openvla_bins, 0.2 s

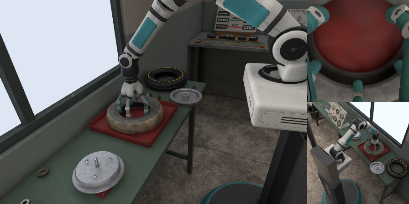R -90 33 1031, 6 86 51, -81 -26 52, 122, tips 0 -68 147, 65 -21 150, 41 56 150, -41 56 150, -66 -21 150. Base. Camera 611, -6 -86 -51

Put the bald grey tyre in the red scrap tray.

128 130 129 128 128 128 255 128 128 128 128 128 128 128 128 128 128 128 128 128 127 127 128 128 128
